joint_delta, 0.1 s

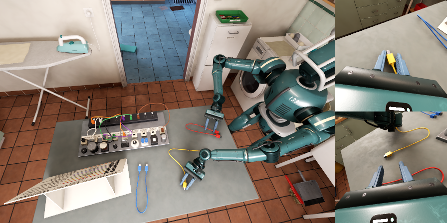R joints 78 41 -97 111 -140 24 42, 503 2 79, 49 72 -50, 82 -57 -2, 43. L joints 83 8 -122 36 -131 53 97, 752 263 15, 66 49 -57, 60 -80 0, 28. Torso joints 387. Base. Camera 944 382 968, -20 -53 -82, -96 27 6

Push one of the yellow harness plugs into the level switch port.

L504506499514497504506499 B500500500
